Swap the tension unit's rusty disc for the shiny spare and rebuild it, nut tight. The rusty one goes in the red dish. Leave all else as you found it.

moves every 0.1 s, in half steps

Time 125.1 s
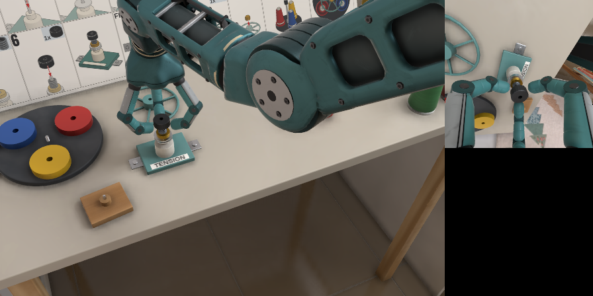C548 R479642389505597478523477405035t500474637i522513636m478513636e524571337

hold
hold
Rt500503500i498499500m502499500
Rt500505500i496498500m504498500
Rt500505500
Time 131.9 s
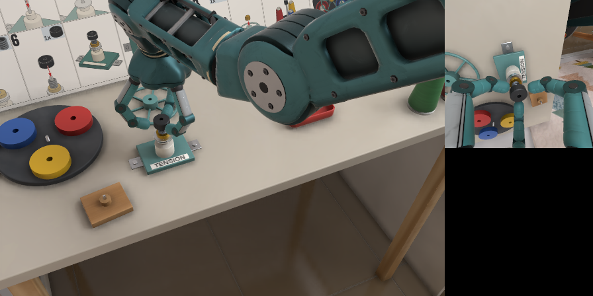C548 R478642389497597477486477404035t500474637i522513637m478513637e521569338

R503502500502380501500
R503502500500390500500
R500500503502428501500
R500498503502472501500
hold
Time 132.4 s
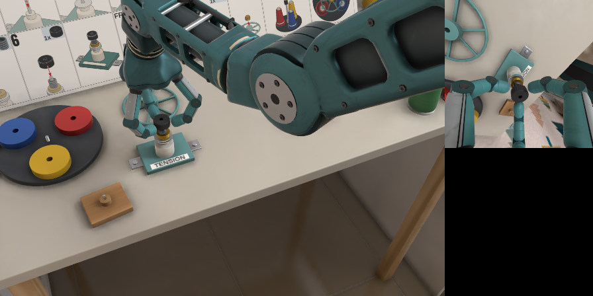C548 R479642389510598481546478414035t500474637i522513637m478513637e524572337

R501500498
hold
hold
Rt500506500i495497500m505497500
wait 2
Rt500504500i495497500m505497500
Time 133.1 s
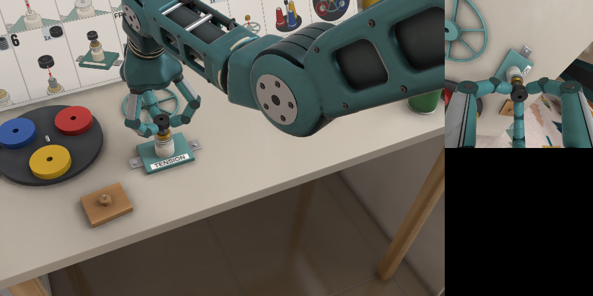C548 R479642389510598480546478414026t500479637i518511637m482511637e525572337

Rt500498500i500500499m505497500
Rt500504496i492495494m508495494
Rt500510492i484491487m515491487
hold
R500498500498526499500i485491489m513492489
R500498500498574499500t500509495i486491490m513492490
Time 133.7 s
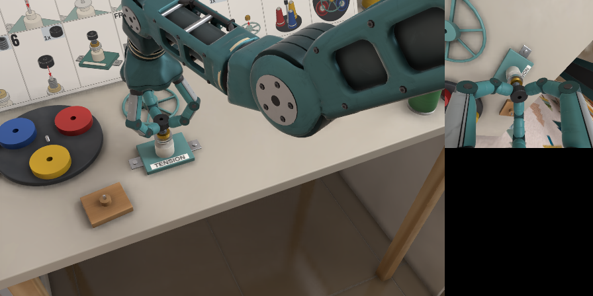C548 R479643389509597479540477411022t500480635i517510635m484509636e524572337

R500498500498610499500
R500498500501624498500t500510495i485491489m514492489
R500498500501626498500t500511493i483490487m516490487
R501498498501626498500t500513492i481489485m518489485
R501498498500626500500t500514492i481488484m519489484
